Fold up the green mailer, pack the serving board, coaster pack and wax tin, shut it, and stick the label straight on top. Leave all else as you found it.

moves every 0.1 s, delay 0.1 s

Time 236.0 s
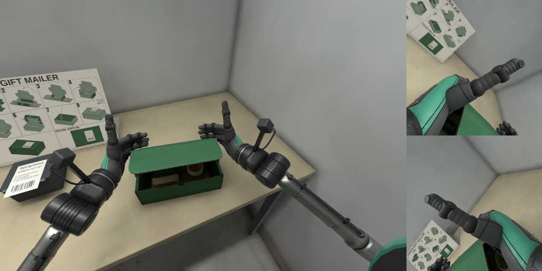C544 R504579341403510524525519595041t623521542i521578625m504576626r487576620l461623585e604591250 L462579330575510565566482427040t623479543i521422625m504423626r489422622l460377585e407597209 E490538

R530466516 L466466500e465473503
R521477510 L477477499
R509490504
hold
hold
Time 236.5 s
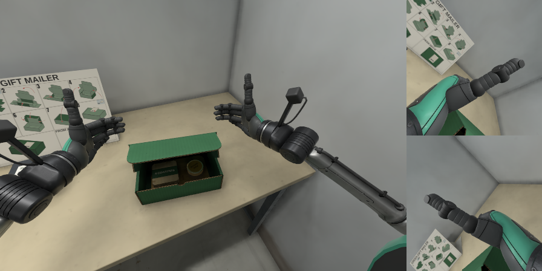C544 R514568346403509523525519595041t623521542i521578625m504576626r487576620l461623585e612582254 L451568330575510565566481427040t623479543i521422625m504423626r489422622l460377585e398590209 E490538

hold
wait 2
R500501500 L499501500
hold
R500501500
hold
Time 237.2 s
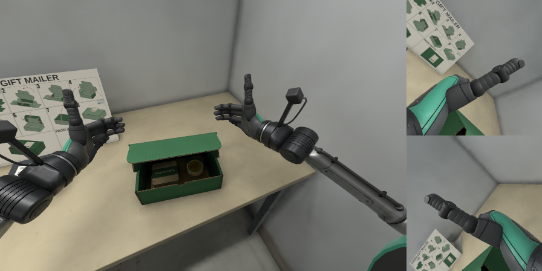C544 R513568346403509524525519595041t623521542i521578625m504576626r487576620l461623585e612582254 L451569331575510566566481427040t623479543i521422625m504423626r489422622l460377585e398590209 E490538

hold
Re497504499
Re488515495
Re479525491
Re473529489
Re469529488
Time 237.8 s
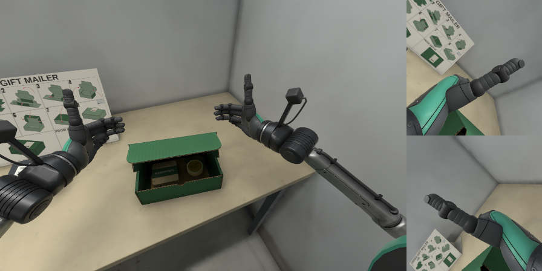C544 R514568346403509524525519595041t623521542i521578625m504576626r487576620l461623585e606590251 L451568330575510566566481427040t623479543i521422625m504423626r489422622l460377585e398590209 E490538

R499500500e465529488
Re462528489
Re459526489
Re456524490
Re453521491
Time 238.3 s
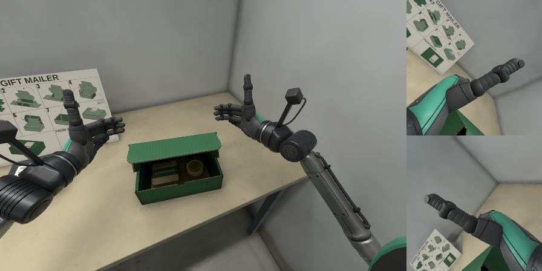C544 R513568346403509524525518595041t623521542i521578625m504576626r487576620l461623585e591601246 L451569331575510566566481427040t623479543i521422625m504423626r489422622l460377585e398590209 E490538

Re455517492
hold
hold
hold
R501498499504496495500e507497504 L501502504497506503500
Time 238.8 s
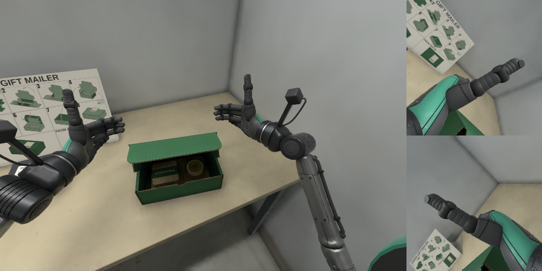C544 R514568346403509524525518595041t623521542i521578625m504576626r487576620l461623585e575608243 L451569331575510566566481427040t623479543i521422625m504423626r489422622l460377585e398590209 E490538

R502496497509493489500 L500505507494513507500
R502494497512491486500 L498505510492516509500
R502495497512491486500 L498506509492516509500
R502495497511491486500 L498505509492516509500
R503495496511491486500 L497506509492516509500
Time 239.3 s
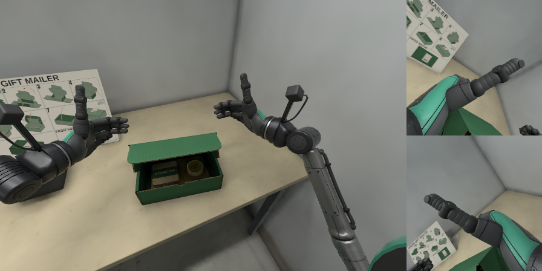C544 R514567345404523516516501599041t623521542i521578625m504576626r487576620l461623585e583605247 L452572333584523549553480418040t623479543i521422625m504423626r489422622l460378585e384573216 E490538

R502494496512490486500 L496505510492515509500
R502495496512490487500 L497506510492515509500
R502495496512491487500 L499505509492516509500
R502495496512491486500 L500506509491516509500
R501494496512491486500 L500506509492516509500
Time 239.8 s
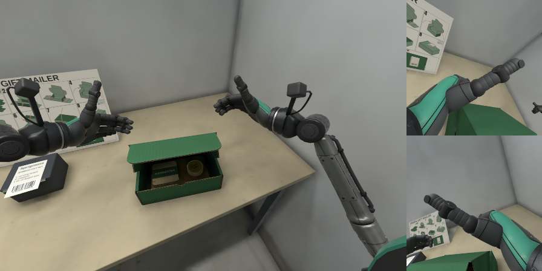C544 R515566342411545507496477597041t623521542i521578625m504576626r487576620l461623585e595597254 L451576337589542518531474408040t623479543i521422625m504423626r489422622l460377585e381564231 E490538

R501495496512490486500 L500506510492516509500
R502495496511490486500 L500506510492516509500
R502495496511491486500 L501506510492515509500
R501494496512491486500 L501507509492515509500
R501495495512491486500 L501507509492515509500
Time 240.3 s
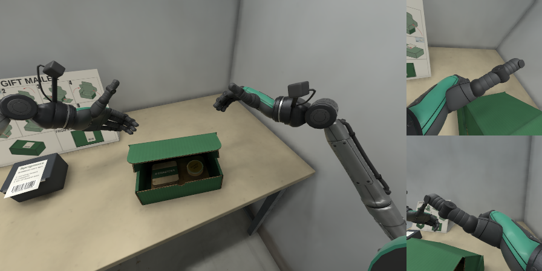C544 R516564340423563505476463590041t623521542i521578625m504576626r487576620l461623585e601591259 L451579340583555490512465407040t623479543i521422625m504423626r489422622l460377585e386567244 E490538

R501495495512491486500 L501507509492516509500
R501495495512491487500 L502507510492516509500
R501495495512490487500 L502507510492516509500
R501495495511490486500 L502507509493515509500
R501496495511491486500 L502507509493515509500
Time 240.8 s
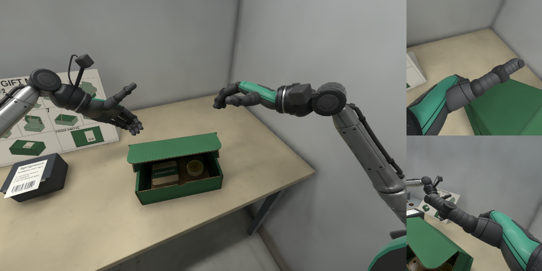C544 R517562338439578509453454575041t623521542i521578625m504576626r487576620l461623585e606584264 L451583344567562460492453412040t623479543i521422625m504423626r489422622l460377585e395564262 E490538

R500495494512491486500 L502507509492515509500
R500496494512491486500 L502507509492516509500
R500495494511491487500 L502507508493515508500
R497496494509495488500 L501504505496510506500
R490495492507500490500
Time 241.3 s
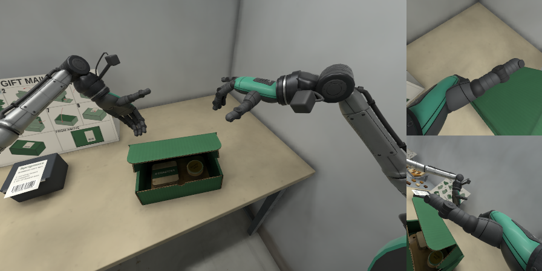C544 R518561335459589519429456555041t623521542i521578625m504576626r487576620l461623585e609576271 L451587348543563435477439424040t623479543i521422625m504423626r489422622l460377585e410556279 E490538

R479494489503508492500 L499500499500500501500
R470493488499515495500
R466493488497519497500
R466494488497520498500 L500500501
R466493487497520498500
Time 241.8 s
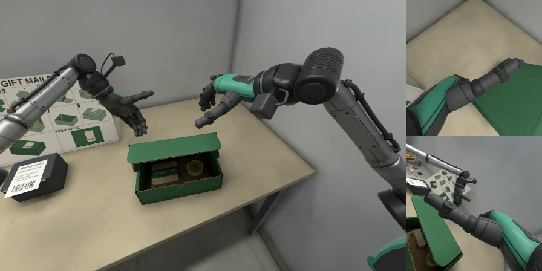C544 R508559331473593526435463566041t623521542i521578625m504576626r487576620l461623585e602574282 L451588348541564435477438425040t623479543i521422625m504423626r489422622l460377585e410555279 E490538

R466493487498520497500
R466492487498520497500
R468493488498519497500
R479495492498512498500
R491498496499505499500
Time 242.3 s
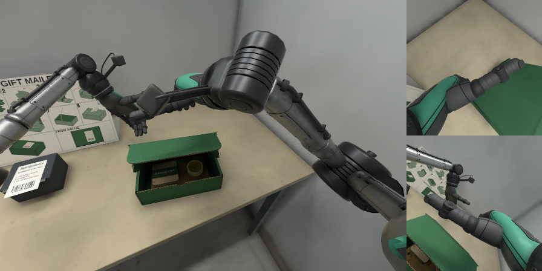C544 R491555325487595528462469587041t623521542i521578625m504576626r487576620l461623585e572569302 L451588348541564435477438425040t623479543i521422625m504423626r489422622l460377585e411555279 E490538

hold
R502500500
hold
hold
hold
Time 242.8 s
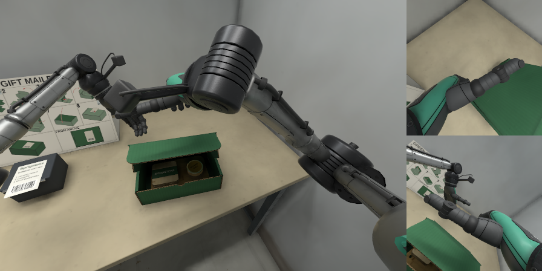C544 R490555324488595528464469588041t623521542i521578625m504576626r487576620l461623585e571569302 L451588348541564435477438425040t623479543i521422625m504423626r489422622l460377585e410555279 E490538

hold
R500499500
hold
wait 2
Lt490468515i503456490m500439490r495444486
Lt469440526i505439477m500429482r494439482
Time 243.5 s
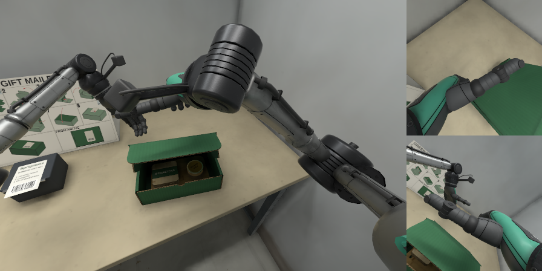C544 R490555325488595528464469588041t623521542i521578625m504576626r487576620l461623585e571569302 L451588348541564435477438425040t623479543i521422625m504423626r489422622l460377585e410555279 E490538

Lt439427528i505447473
hold
Lt465475506i501491491m501491492r499491491
Lm500493494
Lt492496500i500498498m500495495
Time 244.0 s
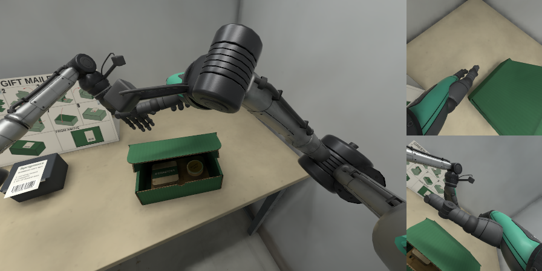C544 R490555325488595528464469588041t623521542i521578625m504576626r487576620l461623585e571569302 L451588348541564435477438425031t563399574i527357598m504349605r482358600l460377585e410555279 E490538

Lt493497500
Lm500498498
Rt499498504i500502501 Lm500498498
Rt490485529i500508502m500505501r500502501 Lm500498497
Rt469474553i500516501m500515501r500509502l501497504 Lm500498497
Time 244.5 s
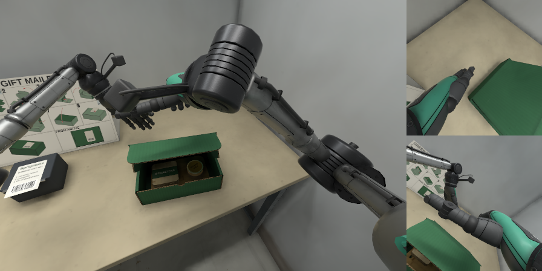C544 R490555325488595528464469588041t623521543i521578625m504576626r487576620l461623585e571569302 L451588348541564435477438425029t556396574i527356597m504347603r482356598l460377585e410555279 E490538

Rt441471563i500523499m500523500r500521502l505492510 Lm500499499
Rt416481550i500516498m500523499r500524500l509485515 Lm500501500
Rt429492527i500511498m500515498l509485512
Rr500511499
Rl504495503
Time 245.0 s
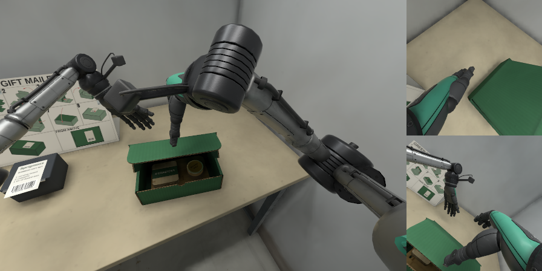C544 R490555325488595528464469588096t529487623i521604625m504605625r487602622l469606600e571569302 L451588348541564435477438425029t556396574i527356597m504347602r482355598l460377585e410555279 E490538

Rt490501500 Lm500499500
Rt493506501i500491501m500494500r501493500l501496503 L507506493
Rt495511501i500485501m500488500r501488500l500493504 L520517483
R498501499500501500500t498515501i500486500m500487500r500489500l500493504 L530527474
R496502498500502500500t499508500i500495500m500494500r500490500l500494503 L533528472
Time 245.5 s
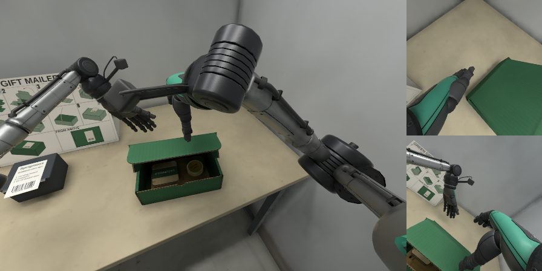C544 R490555325488595528464469588084t515496624i521593625m504597625r488597622l472599605e571569302 L456592344541564435477438425029t556396574i527356597m504346602r482355598l460377585e408561275 E490538

R486507497499506499500t500505500i500498500m500495500r500496500l501494503 L526522475e491517485
R471515495496512499500t500503500i500497500m500498500r500496500e464494508 L517513481e492510489
R467522495496514499500t501508500i500494500m500497500e467488509 L509506485e492505491
R477525498498510499500t500502500i500499500m500499500r500499500e483493505 L505502486
R491520500t500499500i500502500m500498500 L503500489
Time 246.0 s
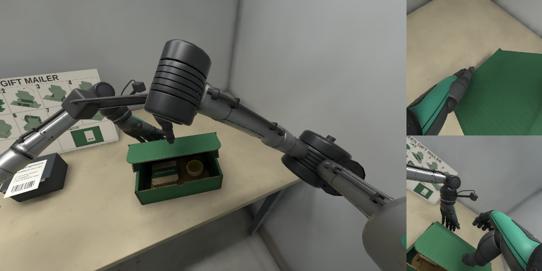C544 R480562323493596526478474594066t515507624i521586625m504590625r488590622l473592608e560566305 L466600333541564435477438425029t556396574i527356597m504346602r482355598l460377585e404566269 E490538

R499511500 L503500494
hold
hold
hold
R500510498
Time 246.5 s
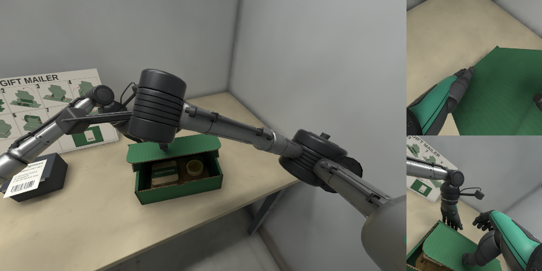C544 R479566323494597525479474594069t515505624i521589625m504589625r488590622l473592608e560567304 L466600331541564435477438425030t556396574i527356596m504346602r482355598l460378585e403567269 E490538

R501522497
R501529496
R501529497
R500529499
R500530503
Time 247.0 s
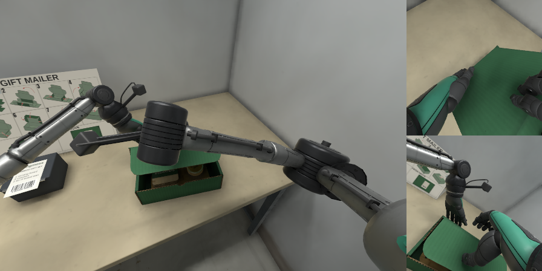C544 R479575322494597525479474594070t515504624i521589625m504589625r488590622l473592608e563571302 L466600331541564435477438425030t556396574i527356596m504346602r482355598l460377585e403567269 E490538

R499528507
R499525510t500503500e509504496
R498519512
R497513514t500506501 L500500500
R498508510t500507501 Ll501500501
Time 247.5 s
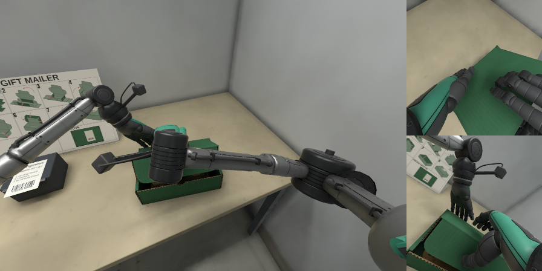C544 R478588325494597525479474594073t515501624i521589625m504589625r488590622l473592608e567575299 L466600331541564435477438425030t556396574i527356596m504346602r482355598l460377585e403567269 E490538

Li500501501
Rt501509501
hold
Rt501509500 Li500501501l501502502
hold
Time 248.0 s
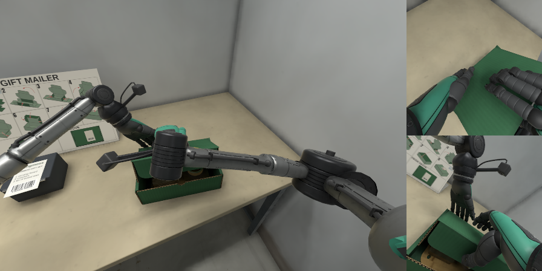C544 R478590327494597525479474594072t515502624i521589625m504589625r488590622l473592608e568575299 L466600331541564435477438425030t556396574i527356596m504346602r482355598l460376585e403567269 E490538

Rt500509500 Ll500502501
Rt500508501 Li500501501l500501500
hold
Li501502502l500499500
Ll500499500
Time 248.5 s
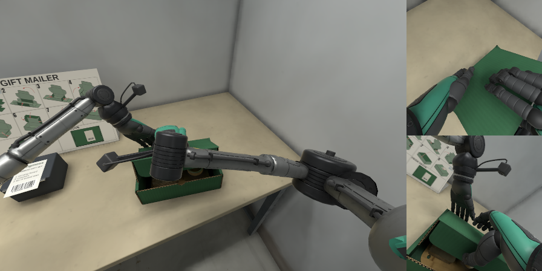C544 R478590327494597525479474594069t515505625i521589625m504589625r488590622l473592608e568576299 L466600331541564435477438425030t556396574i526356596m504346602r482355598l460377585e403567269 E490538

R500504502 Ll500501501
R501511500500501500500
R502517496
R502518492 Li500502503
R502515491 Ll500501502
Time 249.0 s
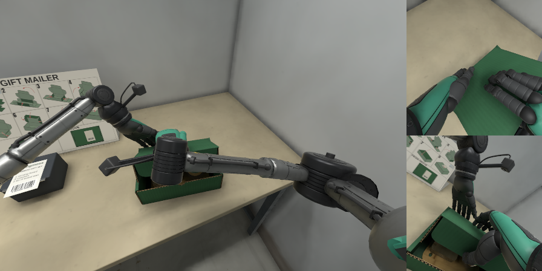C544 R478594325494597525480475595067t515507625i521589625m504589625r488590622l473592608e569578297 L466600331541564435477438425029t556396574i527356596m504346602r482355598l460377585e403567269 E490538

Rt501504500
Rt501504500 Ll500501501
Rt501503500i500497501 Li500502502l499500500
Ri500496501m501496501 Li500501501
Rt501500500i500499501m501499501r500503500l500503499
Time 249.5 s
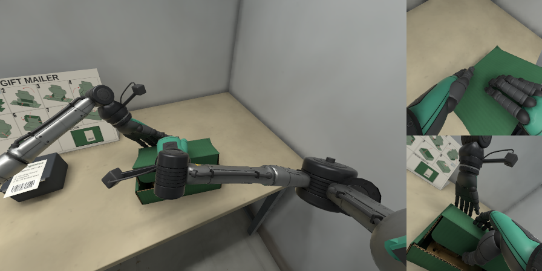C544 R478597324494596526480473594071t515506625i521592625m504592625r488590622l473592608e569579296 L466600331541564435477438425029t556396574i527357597m504346602r482355598l460377585e403567269 E490538

R500503499498500499500t500493500i499506500m501505501r500508500l499507497 Li501502502l500501501
R500504497496500499500t500486500i499511500m500513501r500513500l499510495
R501504497495500499500t500484498i499512499m500516500r500513500l500508496
R501502497495500499500t501488496i500509497m500514499l500507496
R501501497495500499500t501493497i501504498l499506497 Ll501500500
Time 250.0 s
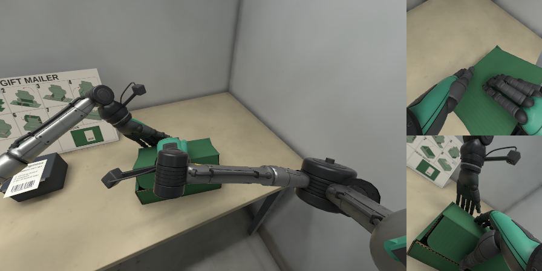C544 R479598322495597522479478595096t515487623i520604625m504607626r488605622l473600605e569579296 L466600331541564435477438425029t556396574i527357597m504346602r482355598l460377585e403567269 E490538

R500501496494500499500m500499500
R501502495494500498500t500501501i500500501m500496500
R501503495493500498500t500503501i500497501m500495500
R501505495493500498500t500504502m500494501r500499500
R501505495492500498500t500504501m500493501 Li500501501
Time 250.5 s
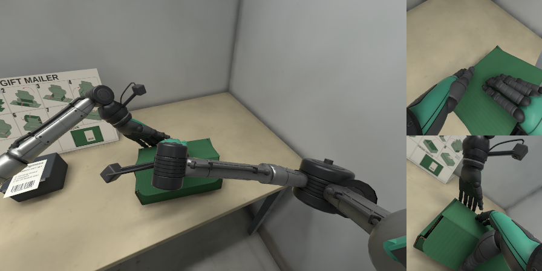C544 R479598321497599513479486597096t516483621i521609623m504611624r488608622l472605602e568580296 L466600331541564435477438425029t556396574i527357597m504346602r482355598l461377585e403567269 E490538

R501505494492500498500t500504501i500496501m499492501
R501505494492500499500t500504501i500495502e499500500
R501507495492500498500t499502501i500494502m500491502 Li500499499
R501508496492500498500t499500500i500494502
R501509497493500498500i500493502m500491502
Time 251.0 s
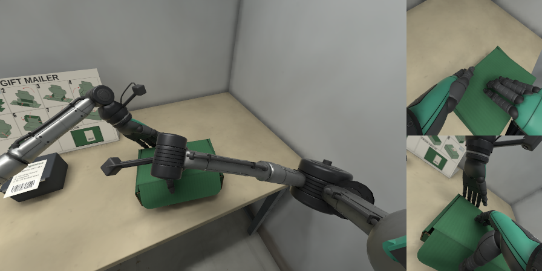C544 R480601318500600500479500598096t515488623i521603624m504608624r488607622l472605602e566580296 L466600331541564435477438425029t556396574i527358598m504346602r482355598l461377585e403567269 E490538

R501510498495500499500i500498501
R501509498i500502500
Ri500505499m500492502
Ri500505498
Ri501504498
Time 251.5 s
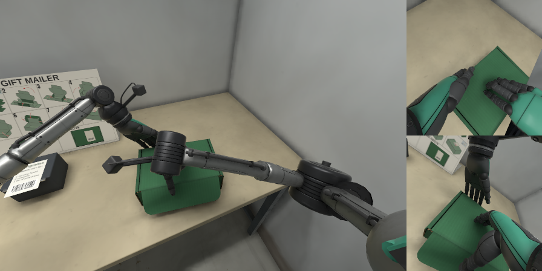C544 R480602318500600498479502598096t515488623i521604625m504608624r488607622l472605602e566581296 L466600331541564435477438425029t556396574i527357597m504346602r482355598l461377585e403567269 E490538

Ri500502499
Ri500503499m501491503
hold
Rm501490503
hold
R501500499497500499500 L496492505
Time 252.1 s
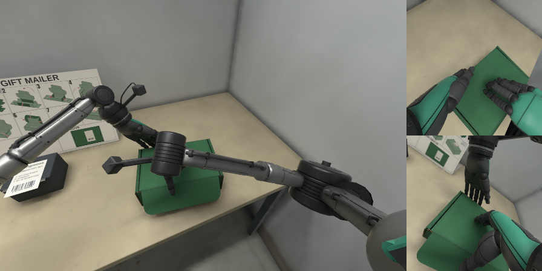C544 R480602318500600498479502598096t515488623i521604625m504607625r488607622l472605602e566581296 L466600331541564435477438425029t556396574i527357597m504346602r482355598l461377585e403567269 E490538

R501488498499500500500 L489478513
R505478502502498501500m500490502 L481467514
R514474509504496502500m499500500 L475465507
R524477517506493502500m500505499 L470468497
R530480522506490502500m500507498 L467470491
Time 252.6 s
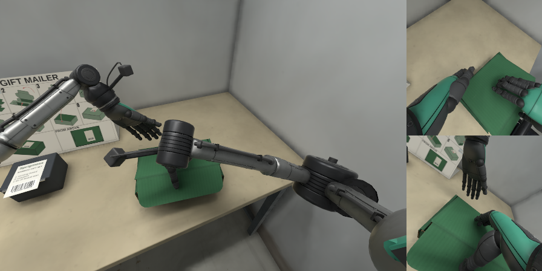C544 R483594320499600502475498597096t515488623i521604625m504599627r488607622l472605602e569578297 L458588335541564435477438425029t556396574i527357597m504346602r482355598l461377585e403562271 E490538

R534482526507489502500m500506498e549484493 L466471488
R535483526507489502500 L465472487
R528486521506491502500 L472478490
R515493511 L485488494
hold
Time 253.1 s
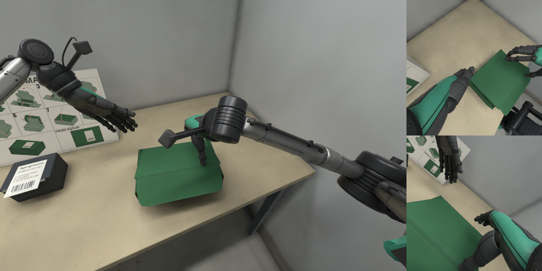C544 R498586332494599513459486590096t515488623i521604625m504606625r487607622l471605602e591571293 L442575330541564435477438425029t556396574i527357597m504346602r482355598l461377585e394556266 E490538

hold
hold
hold
hold
hold
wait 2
